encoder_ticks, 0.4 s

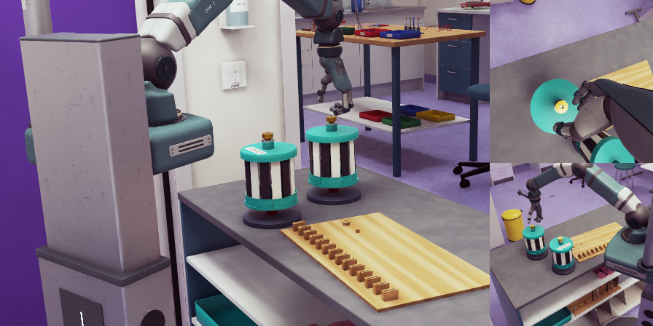R joints 0 51 69 59 91, 697 37 262, 3 60 -80, 1 -80 -60, 35, tips 23 26 125, 23 74 101, 4 76 107. Torso joints 767. Base. Camera -900 -1119 628, 71 65 -25, 66 -75 -6
2045,2623,2830,2716,3080,35,23,26,125,23,74,101,4,76,107,767,0,0,2048

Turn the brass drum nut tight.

2056,2396,3171,2483,2838,0,66,95,80,23,80,104,4,84,111,767,0,0,2048
